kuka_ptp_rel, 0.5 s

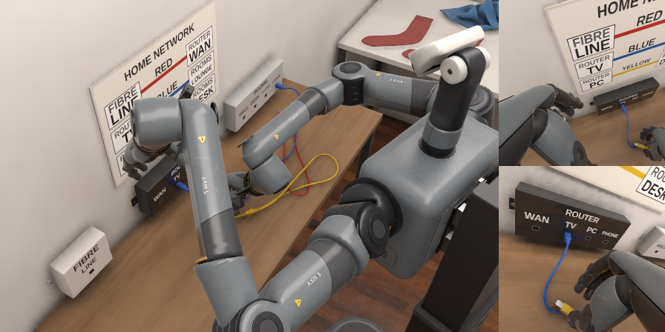R joints 83 9 -75 91 -137 93 -63, 427 208 57, 6 22 -97, 96 -27 0, 25, tips 17 26 124, 25 68 125, 6 68 124, -13 40 67. L joints -41 90 77 123 110 -91 57, 399 381 347, -11 -41 -91, -91 -33 26, 96, tips 17 13 122, 29 -106 123, 6 -107 125, -18 -107 121. Torso joints 676. Base. Camera -243 761 1077, 52 -48 -71, -68 -73 0

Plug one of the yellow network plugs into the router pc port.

R: PTP_REL {A1 -0.54, A2 -3.80, A3 -3.34, A4 -5.38, A5 -0.22, A6 -0.23, A7 3.54}
R: GRIP(25.6)
L: PTP_REL {A1 -0.06, A2 -0.14, A3 -0.08, A4 0.06, A5 -0.07, A6 0.09, A7 -0.10}
